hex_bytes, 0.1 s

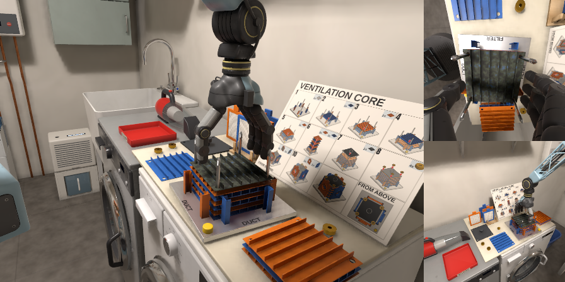R 55 252 599, 1 100 0, 91 -1 41, 122, tips 0 -74 176, 30 72 178, 0 71 178, -30 72 178. Base. Camera 402, 1 36 93, 100 -3 0

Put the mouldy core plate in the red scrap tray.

7FB7FE869800800800326800800800800800800800800800800800800800800800
